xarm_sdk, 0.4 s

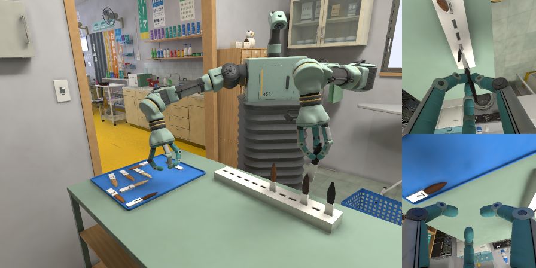R 479 -473 104, 28 25 -93, 8 96 28, 44, tips 0 -30 133, 26 15 132, -26 15 133. L 601 -2 199, 16 14 -98, -87 48 -8, 6, tips 0 12 147, 9 -5 146, -9 -5 146. Base. Camera 1304 -315 487, -96 -4 -29, -3 100 -3
right.set_servo_cartesian([479.1, -473.2, 103.7, 163.3, 14.5, 171.0])
right.set_gripper_position(263)
right.move_thumb(0.0, -29.8, 132.9)
right.move_index(26.1, 14.9, 132.3)
right.move_middle(-26.1, 14.9, 132.6)
left.set_servo_cartesian([601.2, -2.1, 199.5, -175.5, 11.5, -117.9])
left.set_gripper_position(36)
left.move_thumb(0.0, 12.1, 146.7)
left.move_index(8.6, -5.0, 146.0)
left.move_middle(-9.5, -5.5, 145.8)
base.move(0.0, 0.0, 0.0)

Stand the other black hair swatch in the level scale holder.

right.set_servo_cartesian([480.2, -595.5, 64.0, 170.1, 2.3, 144.3])
right.set_gripper_position(266)
right.move_thumb(0.0, -29.7, 133.0)
right.move_index(25.8, 15.3, 132.4)
right.move_middle(-25.6, 15.2, 132.7)
left.set_servo_cartesian([630.6, -2.2, 150.5, -182.3, 21.1, -135.3])
left.set_gripper_position(0)
left.move_thumb(0.0, 2.6, 142.6)
left.move_index(4.6, 3.0, 142.0)
left.move_middle(-5.5, 0.5, 142.8)
base.move(0.1, -0.1, 0.0)
